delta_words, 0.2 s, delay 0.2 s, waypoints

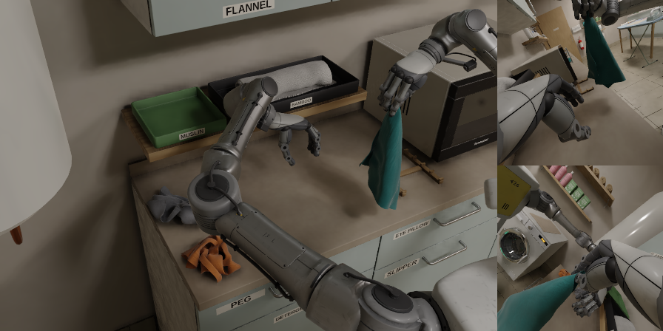R 340 636 1062, -40 91 -11, -66 -37 -65, 0, tips 19 54 131, 27 59 136, 7 55 134, -11 52 132. L 139 805 1100, 28 95 -14, -88 20 -43, 52, tips 13 -18 134, 24 -86 136, 6 -87 135, -11 -87 131. Base. Camera 996, 0 61 80, 100 1 0

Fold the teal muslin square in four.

R right 5 down 5 near 25 ccw 6t503527484i492475488m498492495r500501500 L right 30 down 20 near 30 tipnear 6 ccw 1 tipright 1 open 1t500502500i500501500m500501500r500501500 B499500500
